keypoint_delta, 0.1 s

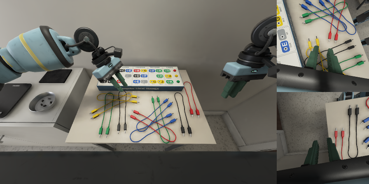R 350 308 214, 3 95 -30, -100 1 -9, 22. L -71 336 274, 48 84 -26, -50 1 -87, 22. Base. Head 0 54. Camera 1264, 0 81 59, 100 0 0

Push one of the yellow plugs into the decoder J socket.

R500500501 L492533494527490509517490515 B500500500
